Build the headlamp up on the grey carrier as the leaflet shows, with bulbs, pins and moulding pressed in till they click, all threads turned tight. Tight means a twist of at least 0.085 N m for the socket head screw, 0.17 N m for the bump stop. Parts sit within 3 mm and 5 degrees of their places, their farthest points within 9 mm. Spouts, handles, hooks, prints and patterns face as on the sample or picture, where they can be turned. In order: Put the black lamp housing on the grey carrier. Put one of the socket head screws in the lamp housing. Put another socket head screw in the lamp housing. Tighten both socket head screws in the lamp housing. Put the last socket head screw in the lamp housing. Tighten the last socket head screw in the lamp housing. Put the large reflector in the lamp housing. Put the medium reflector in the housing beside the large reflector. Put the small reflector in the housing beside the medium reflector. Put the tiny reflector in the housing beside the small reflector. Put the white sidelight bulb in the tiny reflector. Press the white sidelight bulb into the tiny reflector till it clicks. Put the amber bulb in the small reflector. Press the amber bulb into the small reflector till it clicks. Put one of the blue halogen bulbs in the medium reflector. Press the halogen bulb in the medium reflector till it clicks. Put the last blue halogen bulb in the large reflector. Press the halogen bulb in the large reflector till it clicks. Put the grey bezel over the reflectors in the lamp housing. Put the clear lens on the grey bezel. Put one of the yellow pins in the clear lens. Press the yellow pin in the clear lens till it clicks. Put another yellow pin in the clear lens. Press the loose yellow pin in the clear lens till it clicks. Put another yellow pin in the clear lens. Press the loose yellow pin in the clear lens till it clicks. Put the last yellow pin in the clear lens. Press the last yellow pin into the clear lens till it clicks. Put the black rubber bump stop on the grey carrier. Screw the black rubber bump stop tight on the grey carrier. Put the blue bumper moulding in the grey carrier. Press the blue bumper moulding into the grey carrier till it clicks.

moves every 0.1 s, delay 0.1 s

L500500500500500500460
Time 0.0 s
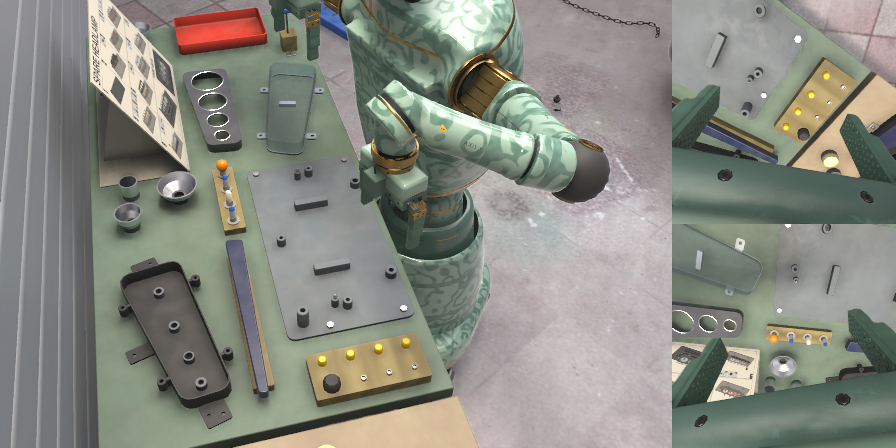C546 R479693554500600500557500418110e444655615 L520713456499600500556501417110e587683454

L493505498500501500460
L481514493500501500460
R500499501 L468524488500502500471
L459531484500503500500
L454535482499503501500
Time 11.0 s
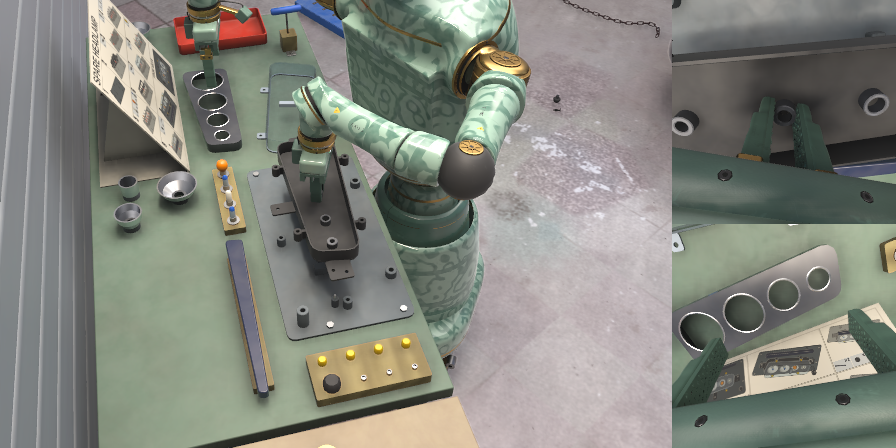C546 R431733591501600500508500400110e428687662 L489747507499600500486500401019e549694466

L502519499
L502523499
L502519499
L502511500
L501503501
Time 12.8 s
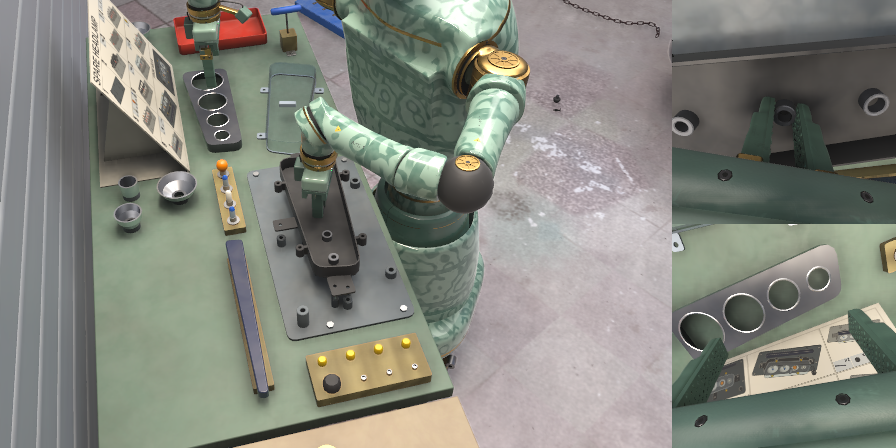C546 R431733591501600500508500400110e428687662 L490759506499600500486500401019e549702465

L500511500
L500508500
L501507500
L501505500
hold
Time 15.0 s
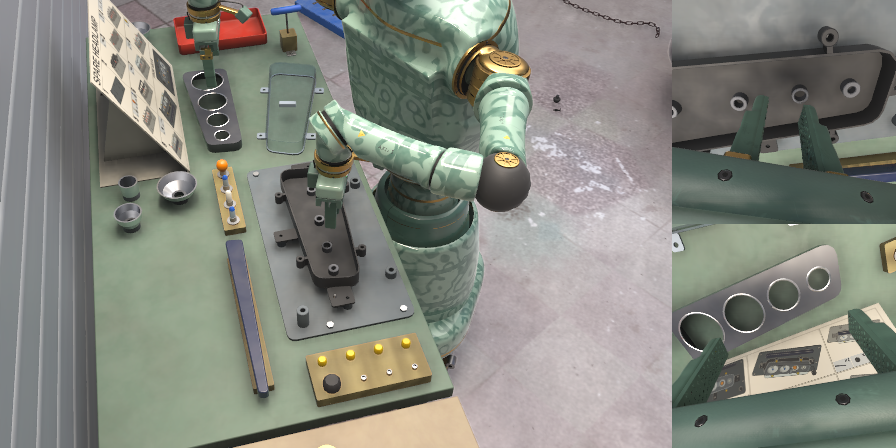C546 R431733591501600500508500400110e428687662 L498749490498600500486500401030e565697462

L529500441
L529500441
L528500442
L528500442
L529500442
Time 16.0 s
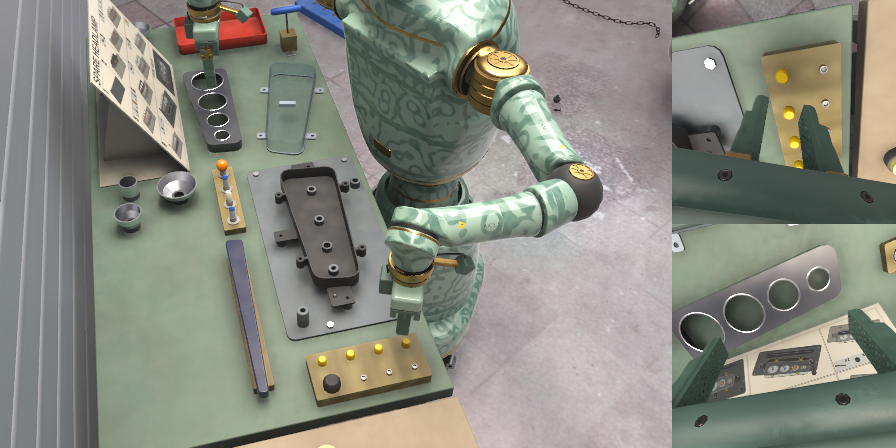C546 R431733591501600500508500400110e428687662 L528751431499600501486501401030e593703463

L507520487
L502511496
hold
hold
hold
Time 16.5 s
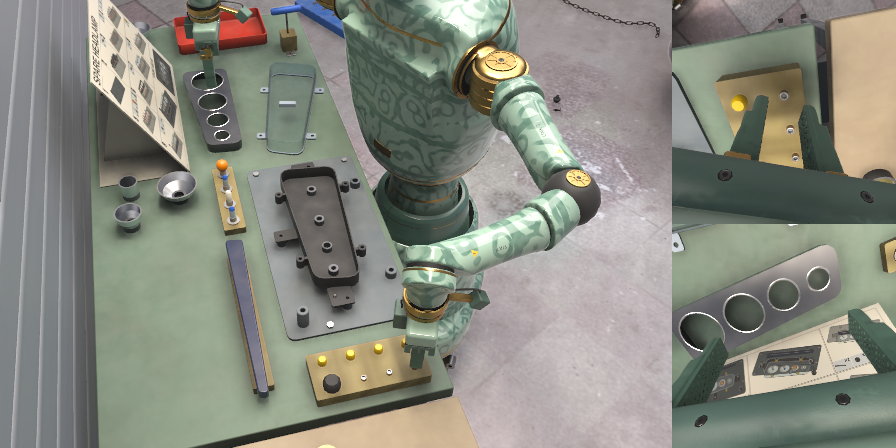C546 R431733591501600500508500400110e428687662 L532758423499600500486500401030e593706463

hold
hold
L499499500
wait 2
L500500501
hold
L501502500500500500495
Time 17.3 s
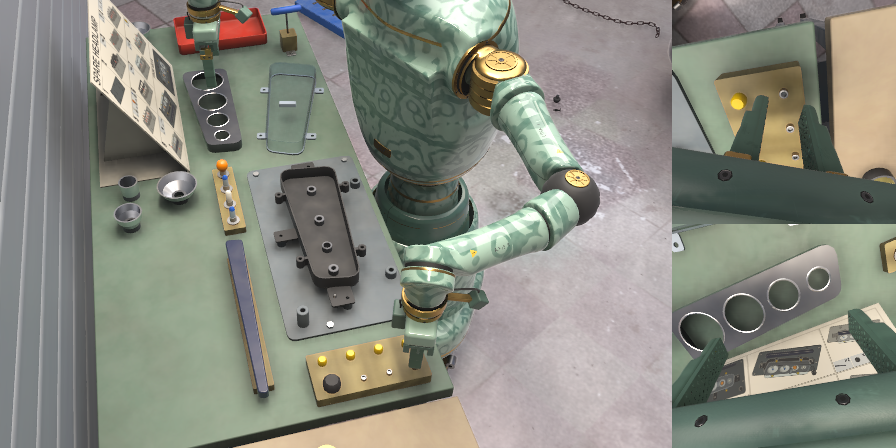C546 R431733591501600500508500400110e428687662 L532758423499600500486500401030e592706463

L501511500
L501520500
L501521500
L501516501
L501508501
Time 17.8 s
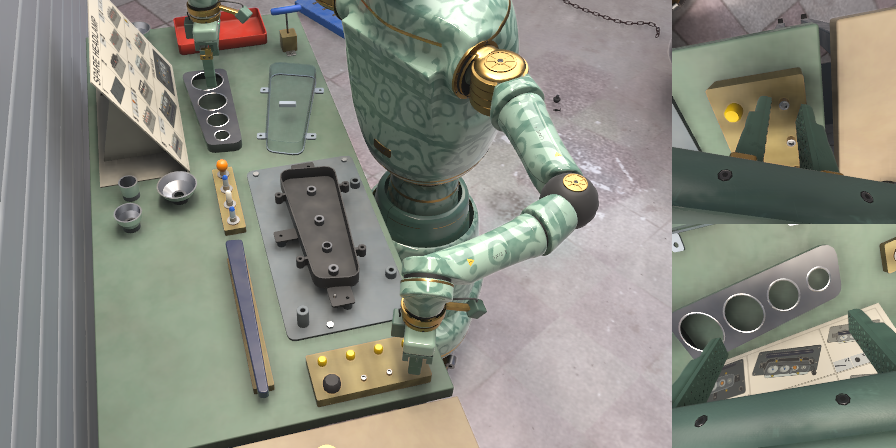C546 R431733591501600500508500400110e428687662 L532765423499600500486500401025e592708463

hold
hold
hold
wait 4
L501499499501500500476
hold
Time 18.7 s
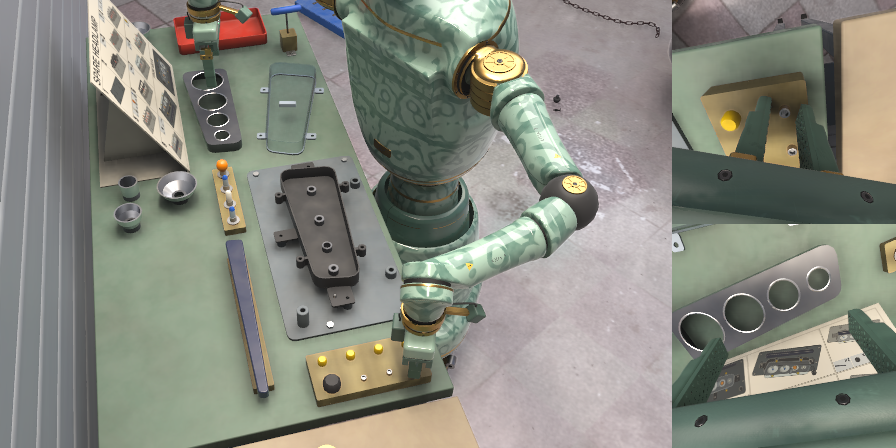C546 R431733591501600500508500400110e428687662 L532767423499600500486500401009e592709463

L500499500500500500500
hold
L500494501
L501486501
L500475501
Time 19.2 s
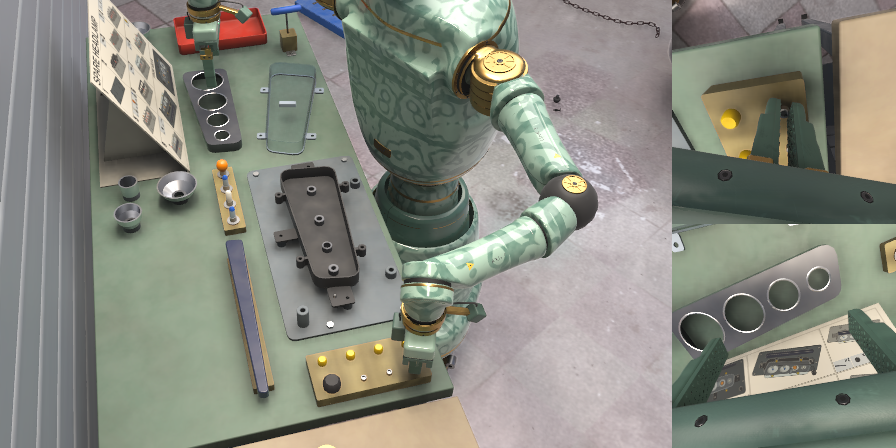C546 R431733591501600501508500400110e428687662 L532764423499600500486500401009e592708463

L500468501
L497463511
L491461527
L484468544
L479483556
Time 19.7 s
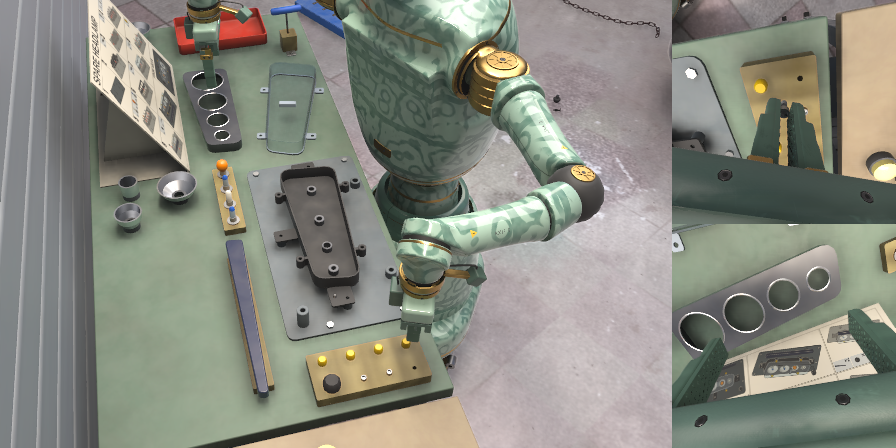C546 R431733591501600501508500400110e428687662 L528747432499600500486499401009e594703463

L477496563
L477500564501501500500
L477500565
L477500565
L476500565e471489497
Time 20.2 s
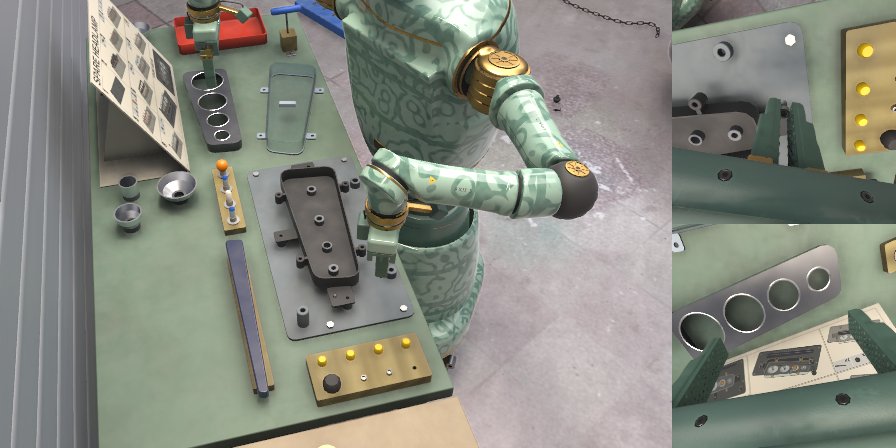C546 R431733591501600501508501400110e428687662 L517745461499600499485499401009e590701462

L476501565501501500500e466490497
L476500566
L477500566
L477500565
L477500565501501500500
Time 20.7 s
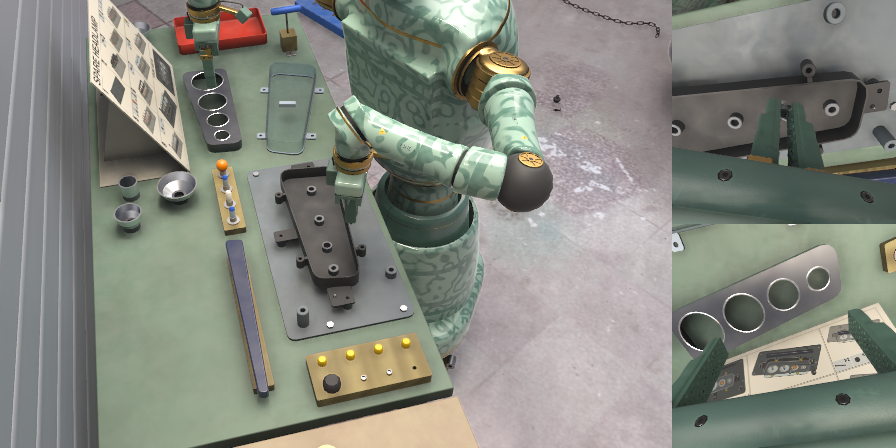C546 R431733591500600501508500400110e428687662 L503746497500600499485499401009e566695462

L477500565
L477500565
L477501566
L477500566501501501500
L477507564e445499536
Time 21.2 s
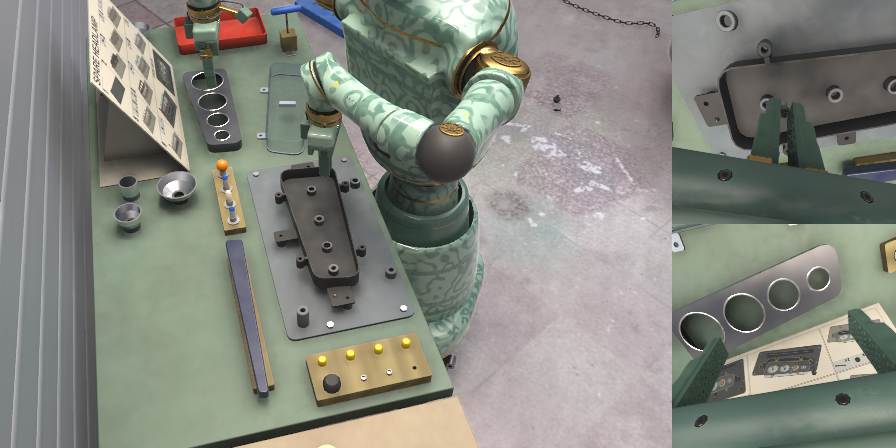C546 R431733591501600501508501400110e428687662 L491746529500600499483499401009e535687474

L479518559e449511538
L484528546501501500500
L492531527
L497525511
L500512503
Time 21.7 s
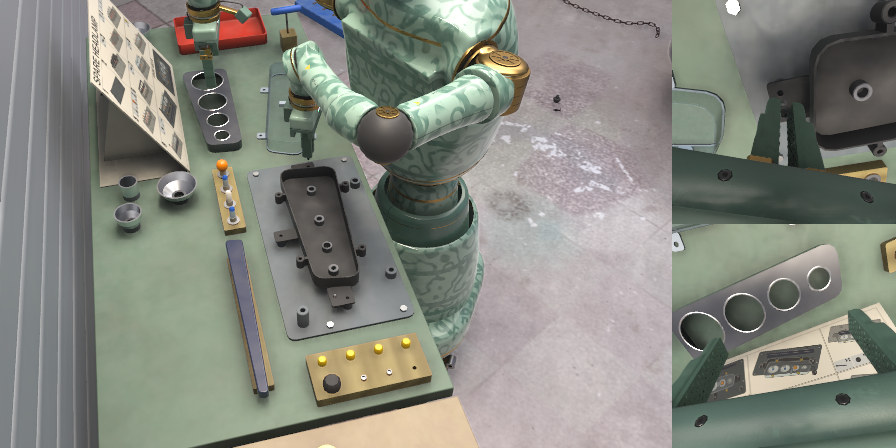C546 R431733591501600501508500400110e428687662 L483758548500600499482499402009e518695486

hold
hold
L500506501
L500511501501500500500
L500511501
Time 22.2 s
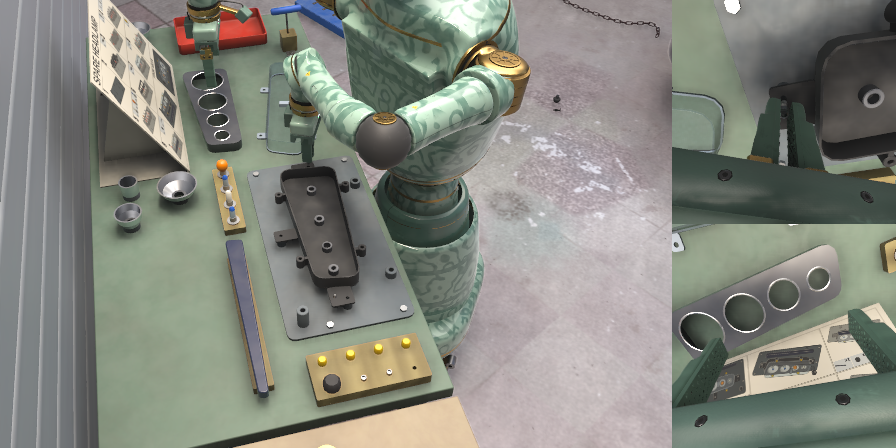C546 R431733591501600500508500400110e428687662 L483760548500600499482499402009e518696486

L500509501
L501508501
L501507500
L501504500
hold
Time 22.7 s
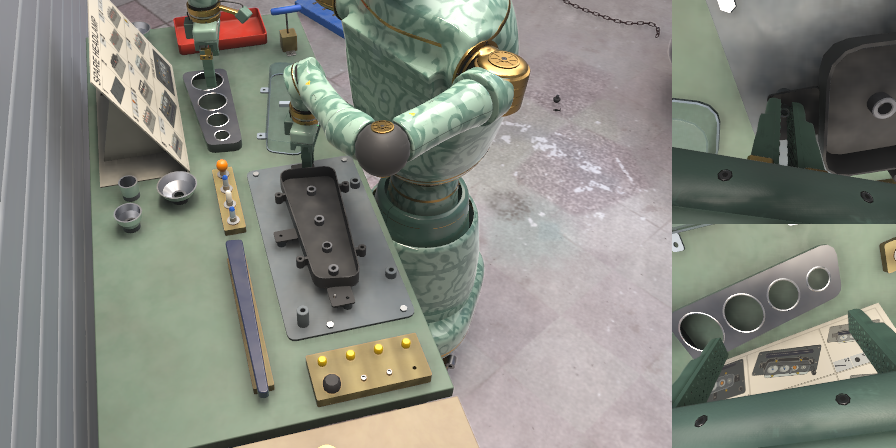C546 R431733591501600500508500400110e428687662 L483764548500600500482500402008e518700486

L501502501
hold
L501502501500504500500
L501502501500522500500e500513499
L501502501500542500500
L501502501500552500500
L501502501500554500500e501523500
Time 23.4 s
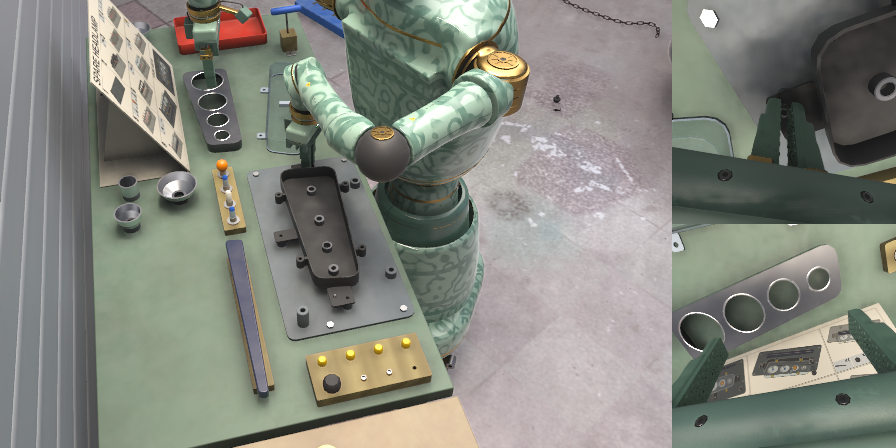C546 R431733591501600500508500400110e428687662 L483764548500600500446500416008e518705485

L501502501500555500500
L501502501500555500500
L501502501500555500500e502523503
L501502501500555500500
L501502501500555500500e502524504
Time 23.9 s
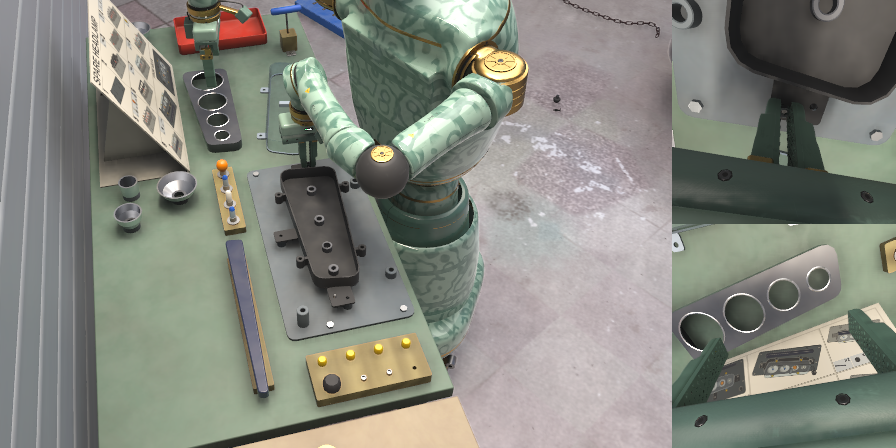C546 R431733591501600500508500400110e429687662 L483764548500600500400500498008e519716486

L501502501500554500500
L501502501500555500500e502523505
L501502501500555500500
L501501501500555500500e502523507
L501501501500555500500
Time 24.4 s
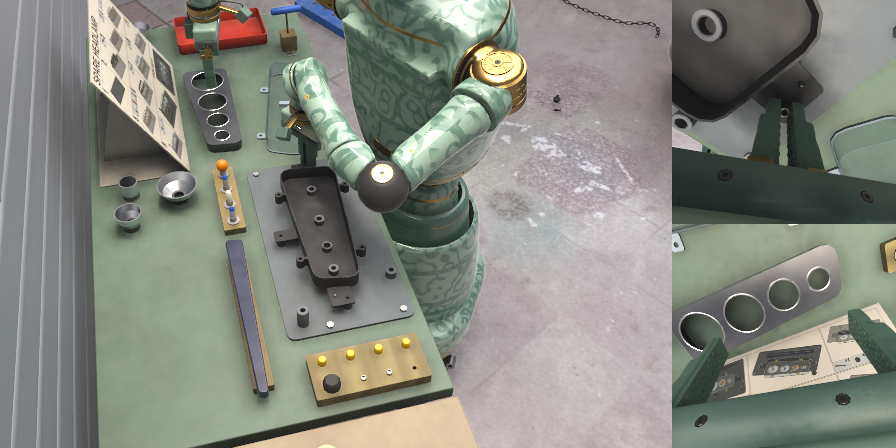C546 R431733591501600500508500400110e428687662 L483764548500600499443501582008e519726489

L501501501500555500500
L501501501500555500500e501511504
L501501501500555500500e501504501
L501501501500555500500e500501500
L501501501500556500500e501501500
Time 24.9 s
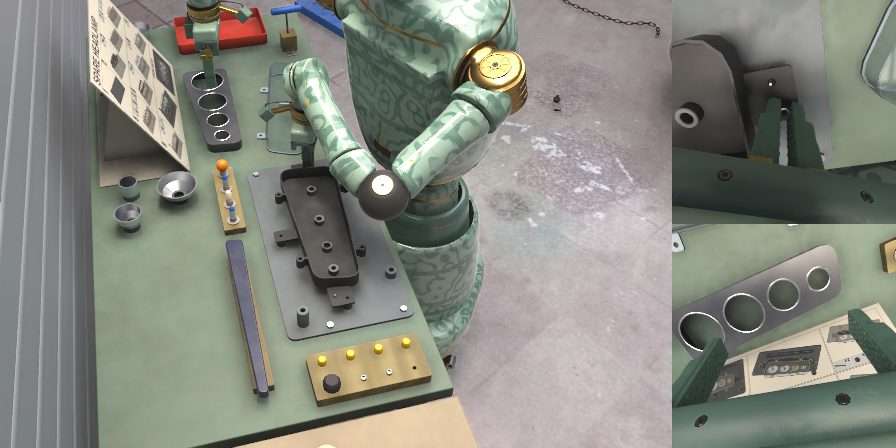C546 R431733591501600500508500400110e428687662 L483764548500600499536501593008e520731490

L501501501500555499500e500502501
L501501501500554500500e500500501
L501501501500551500500
L501501502500533500500
L501501502500514500500
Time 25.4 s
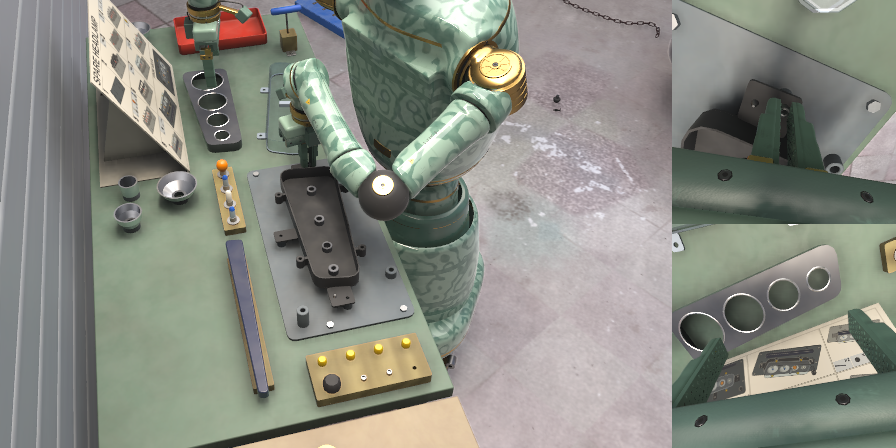C546 R431733591501600500508500400110e428687662 L483765548500600499596501527008e520732490

hold
hold
L501501502500500500510
L501501502500500500507
L500499501
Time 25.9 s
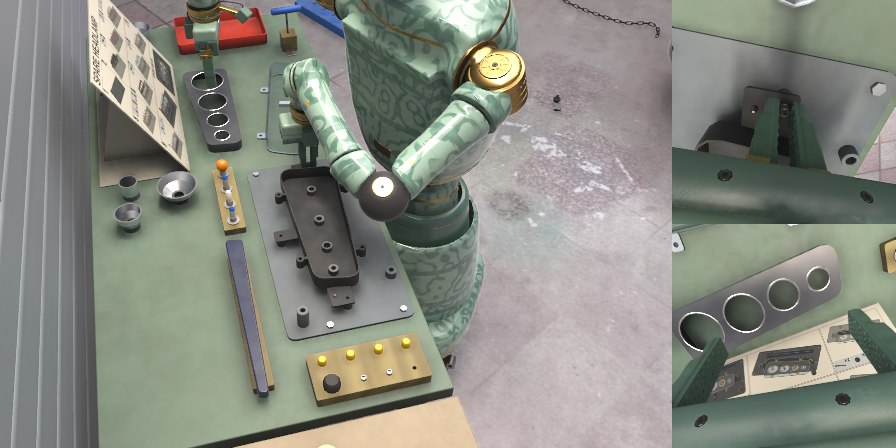C546 R431733591501600500508500400110e428687662 L483765548500600499598500522019e520732491

L500489499500499500500
L501478497500495500500
L504468487500482500500
L507465473500468500500
L512476455500460500500
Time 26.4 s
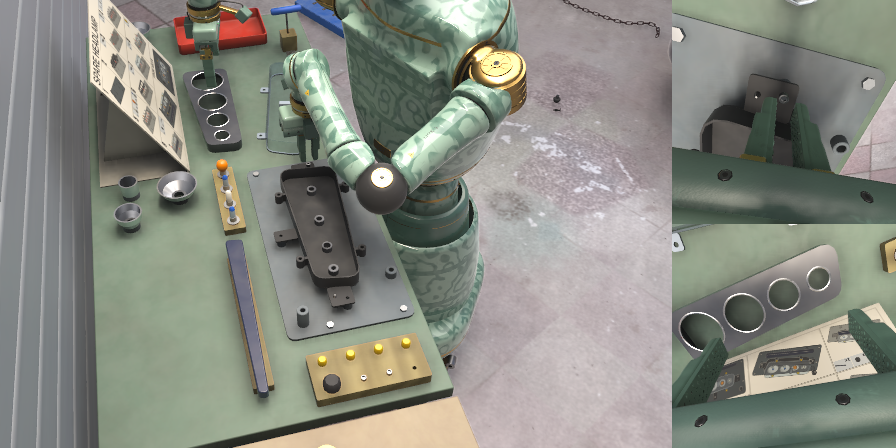C546 R431733591501600500508500400110e428687662 L484755545500600499592501538015e521718484

L516490442500456500500
L518498437500455500500
L518499436500455500500
L518500436500455500500
L518500436500455499500
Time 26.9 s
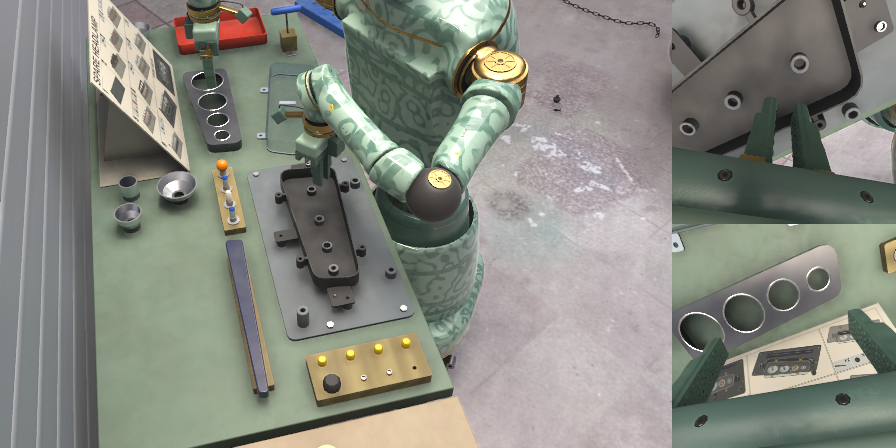C546 R431733591501600500508500400110e428687662 L493750515500600499537501593015e548710466

L518500436500455499500
L518499435499455500500
L518500435499455500500
L518500436499455500500
L518500436500456500500
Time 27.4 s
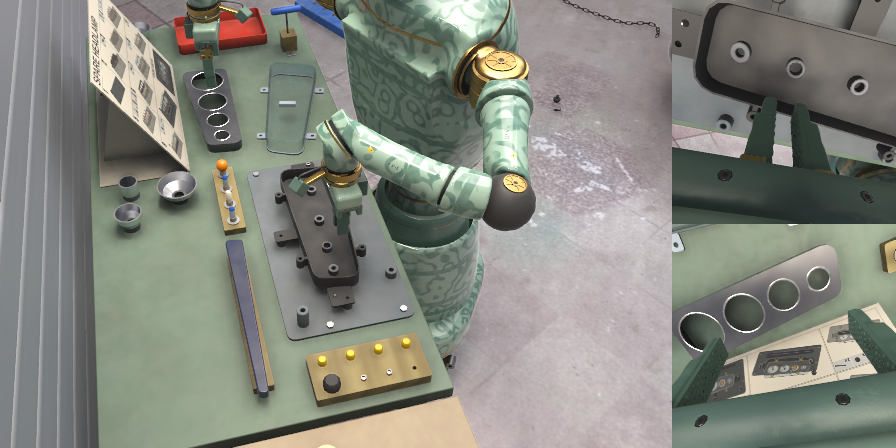C546 R431733591501600500508500400110e428687662 L503751481500600500457500590015e573706461

L518500436499456500500
L518500436499455500500
L518499437499455500500
L518499436499456500500
L518500435499455500500
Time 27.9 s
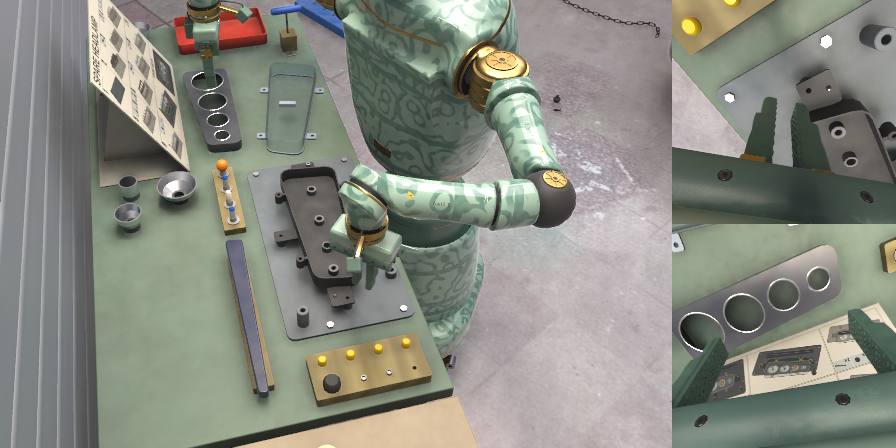C546 R431733591501600500508500400110e428687662 L513750449500600501405499531015e584705461

L517504437499456500500
L515509442499457500500
L510517458499466500500
L506521476499476500500
L502515491499487500500
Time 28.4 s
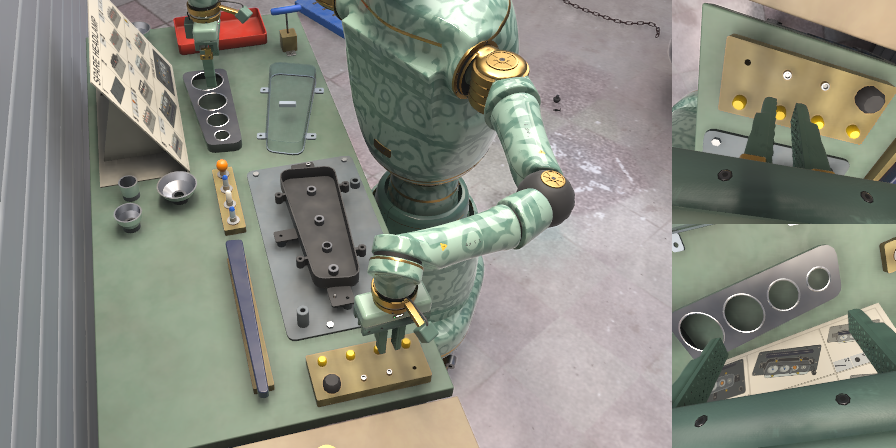C546 R431733591501600500508500400110e428687662 L520754422499600501407499464015e581705461

hold
hold
hold
hold
hold
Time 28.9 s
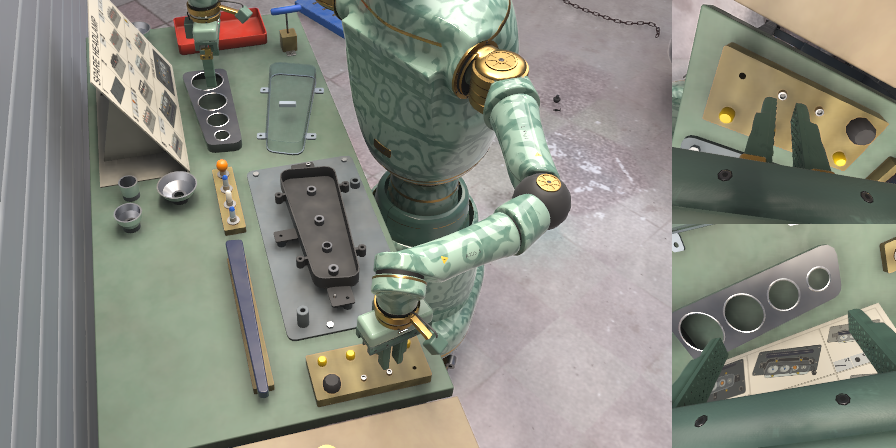C546 R431733591501600500508500400110e428687662 L521758420499600500411499454015e580707461

L500511501500500500509
L501521502
L501522501
L500515501
L500508501
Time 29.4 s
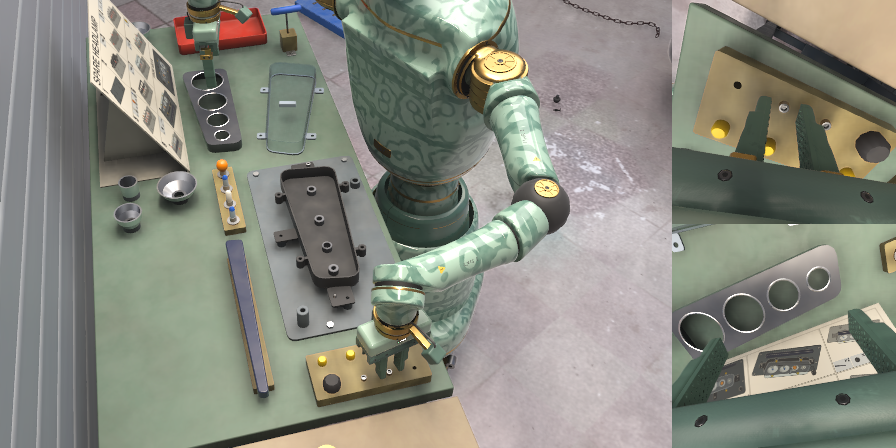C546 R431733591501600501508500400110e428687662 L521766420499600500411499454024e581710461

hold
hold
hold
R500500500500500500460 L500499500500500500476
R500500500500500500460
R501499501500500500460
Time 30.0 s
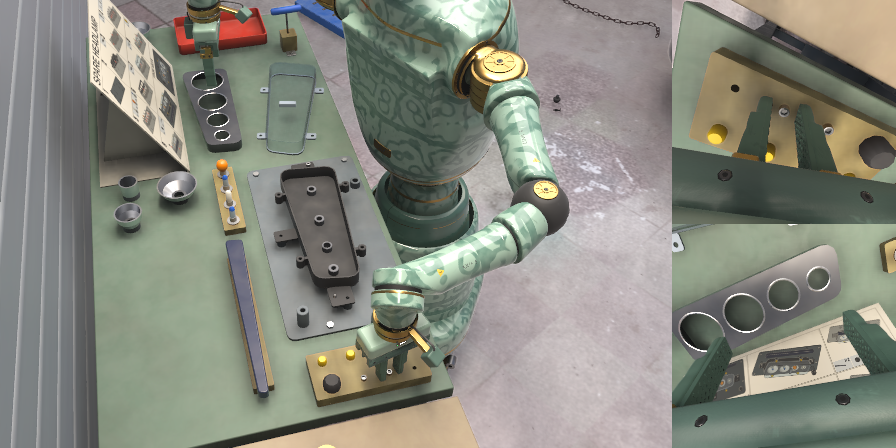C546 R431733591501600501508500400071e428687662 L521767420499600500411499454009e581710461

R501499501500500500460
R501499500500500500460
R500500500500500500483
hold
hold
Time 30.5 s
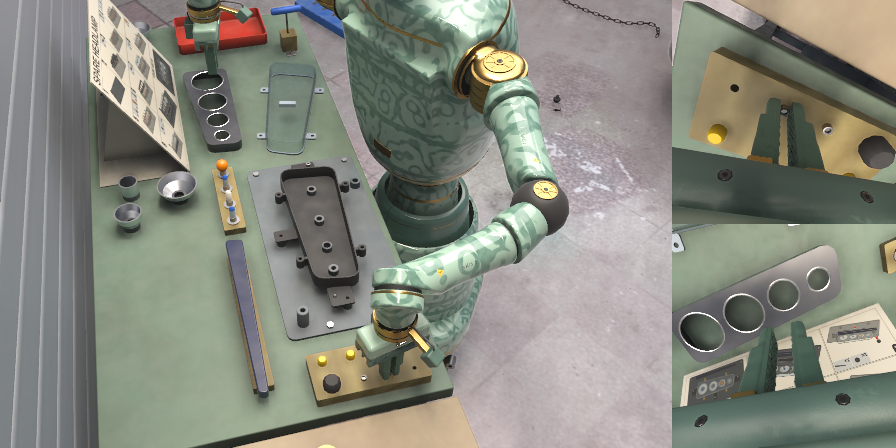C546 R431733591501600501508501400014e428687662 L521767420499600500411499454009e581710461

R506501496500496500500 L501495500
R515505488500490500500 L500486500
R526510479500482500500 L500478500500499500500
R536513471500476500500 L500474501500497500500
R541515466499472500500 L497473508500487500500
R543516465499471500500 L491475522500472500500
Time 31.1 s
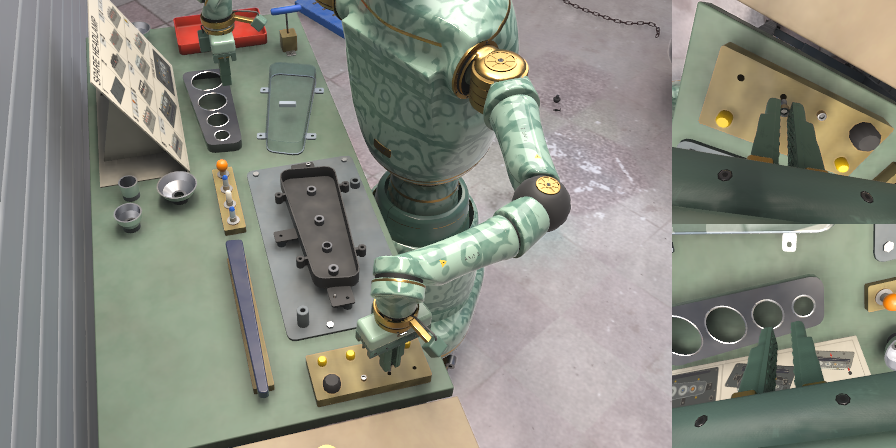C546 R443737581500600501535501406014e424686648 L521758420499600500413499450009e581706461

R543516465500471500500 L486481535500462500500
R544516465500470499500 L482490542501459500500
R543516465499470499500 L481498545501459500500
R543517465499470499500 L480501546501458500500e494489500
R542517465499471500500 L480502547501458500500
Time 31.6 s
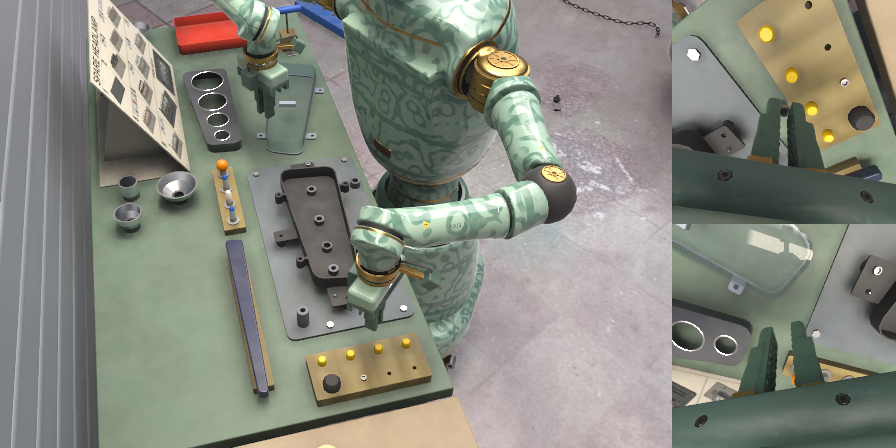C546 R465746563500600501578501437014e424686619 L512752439499600499464499407009e581701461

R541518466499472500500 L481505546501458500500
R535519471499475500500 L484511539501462500500
R525519480499480500500 L488518528501468500500
R513514489499487499500 L494517516501479501500
R505507496 L498509507500490501500
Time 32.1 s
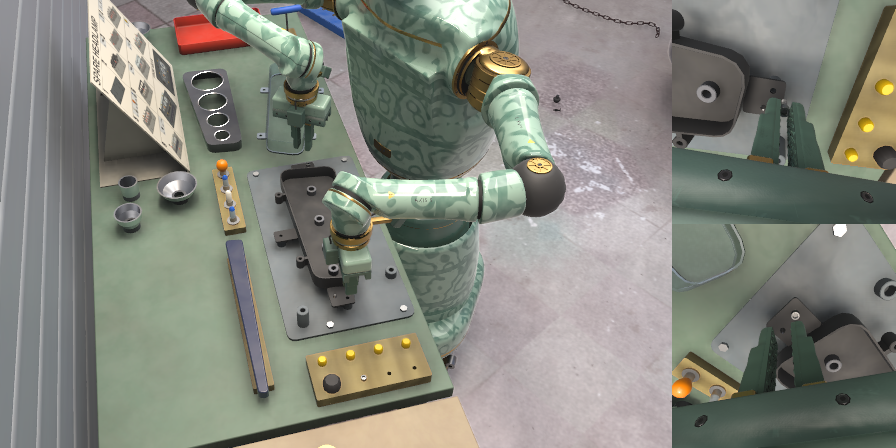C546 R482755550500600501596501473014e430689599 L504756457500600500525500403009e576699461

hold
hold
hold
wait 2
R499500500 L500499501
hold
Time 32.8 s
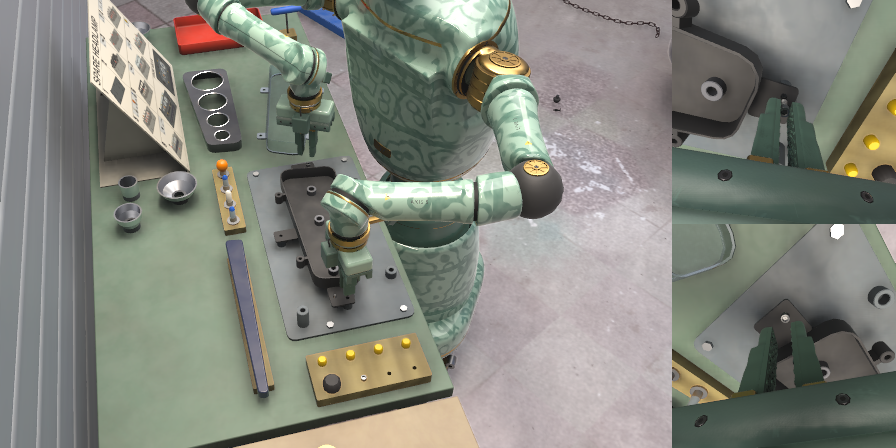C546 R483756549501600500598499478014e431690598 L504758458500600500533500406009e576699461

hold
hold
L501505500
L501510500500499500500
L501511500
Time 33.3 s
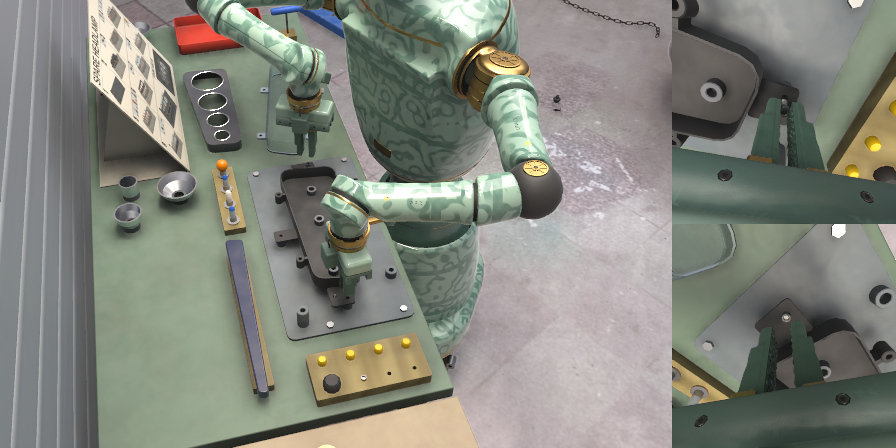C546 R483757549501600500598499478014e431690598 L504761458500600500534500406009e576700461

L501508500
L501507500
L500506501
L500504501
hold
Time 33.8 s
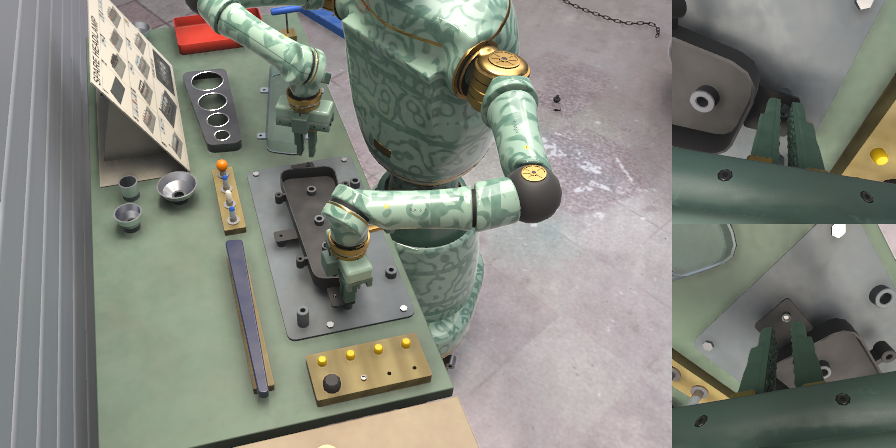C546 R483756549501600500598499478014e431690598 L504764458500600500534500406009e576702461

hold
L500502500500521500500
L500502501500542500500
L500502501500552499500
L500502501500552499500
L500502501500553500500
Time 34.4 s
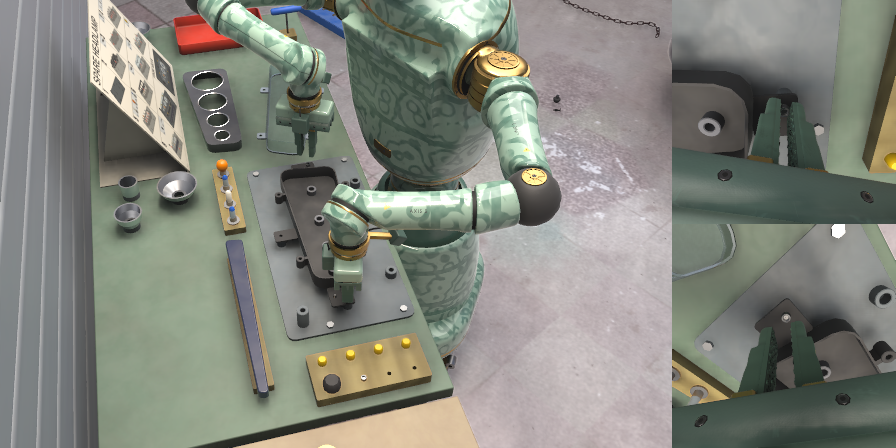C546 R483757549501600500598499478014e431690598 L504764458500600500479500402009e576705461

L500502501500553500500
L500502501500552500500
L500502501500553500500e501505500
L500502501500553500500
L500502501500553500500
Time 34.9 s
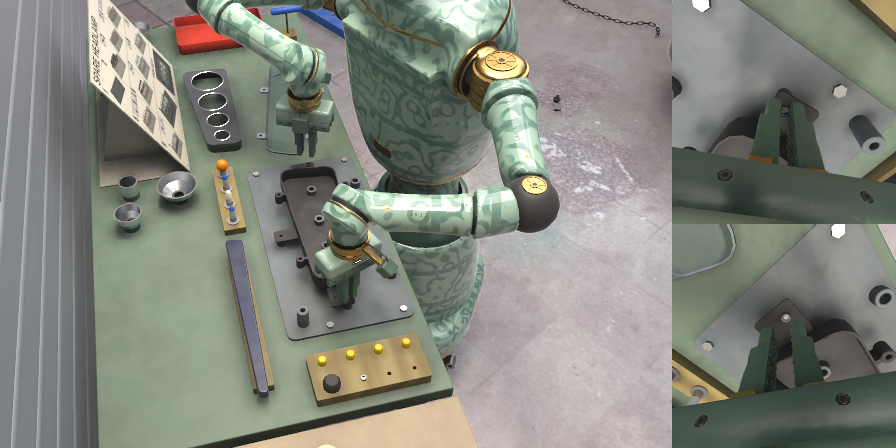C546 R483756549501600500598499478014e431690598 L504764458500600500413500451009e576708461

L500502501500553500500
L500502501500553500500
L500502501500553500500
L500502501500553500500
L500502501500553500500
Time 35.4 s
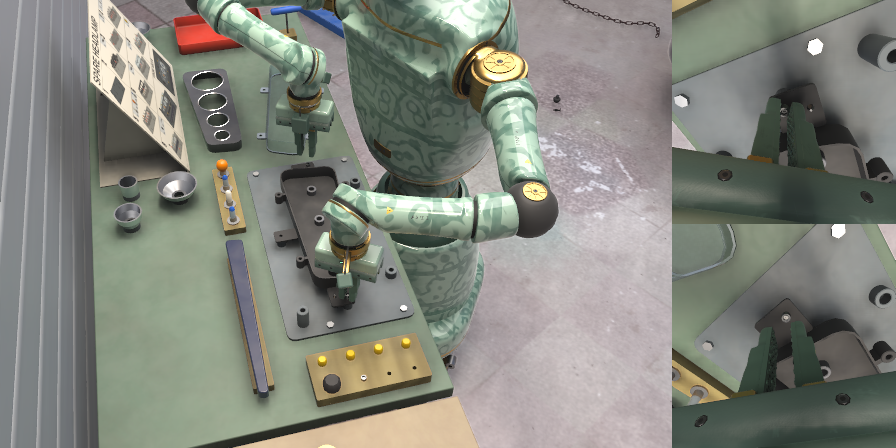C546 R483756549501600500598499478014e431690598 L504764458499600500413499549009e576712461

L500502501500553500500
L500502501500552500500
L500502501500553500500
L500502501500553500500
L500502501500549500500
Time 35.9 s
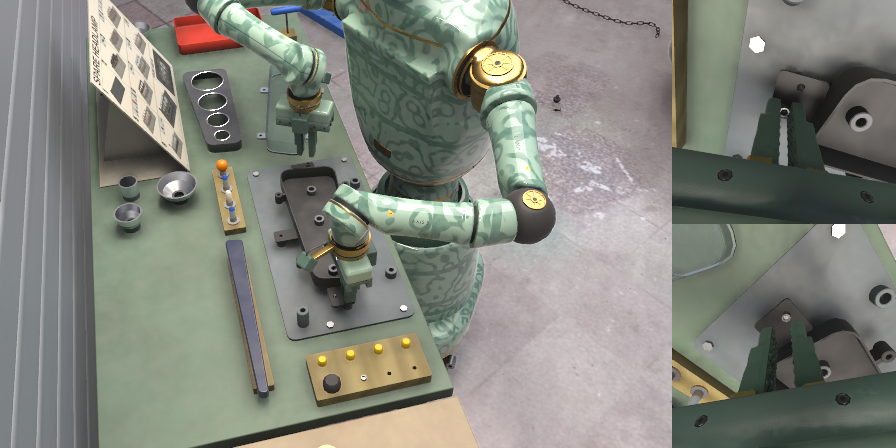C546 R483756549501600500598499478014e431690598 L504764458499600500488500599009e576716462

L500502501500532500500
L500502501500514500500
hold
hold
R502506501500500501500 L500502501500500500510
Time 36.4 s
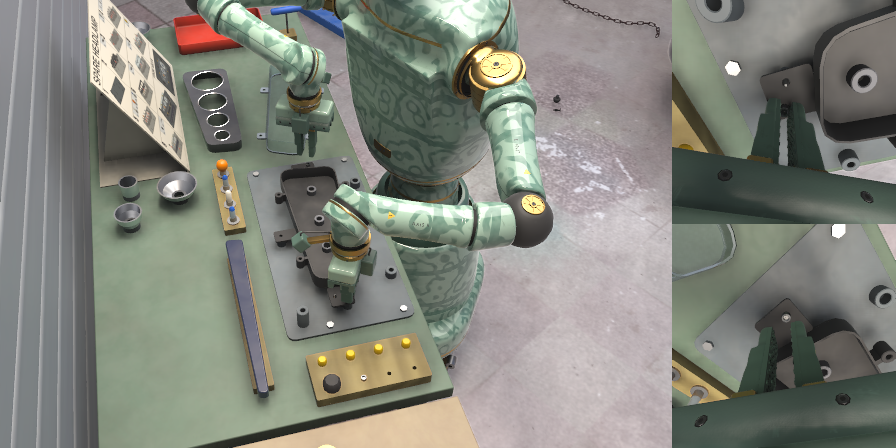C546 R483756549501600500598499478014e431690598 L504764458499600500526500597009e576718462

R503513501 L500502501500496500506
R503515500 L500500500500478500500
R502512501 L500499500500459500500
R501509501 L500499501500448500500e501488499
R500507500 L500499501500446500500
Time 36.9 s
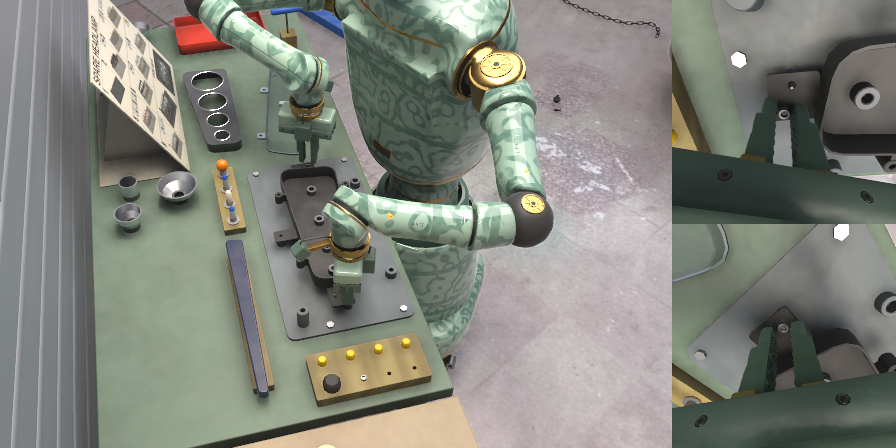C546 R484762549500600500598500478014e431694596 L504765458500600500487499599015e576715462

R500506500 L501498500499446500500
R500506501 L501500500500446500500
L500499500500445500500
R500501500 L500499500500446500500
L500499500500446500500
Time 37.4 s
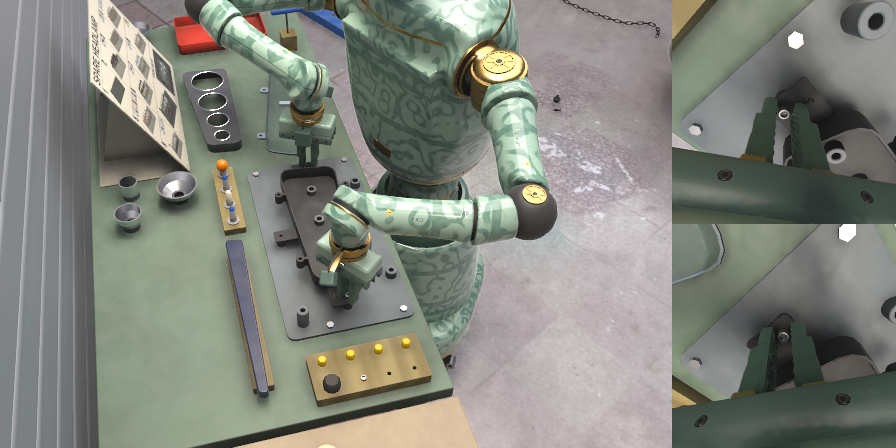C546 R484765549500600500598500478014e431695596 L504765458500600500410500544015e576711461

L501500500500446500500
L501499500500445500500
L500499501500446500500
L500499501500446500500
L500499501500446500500
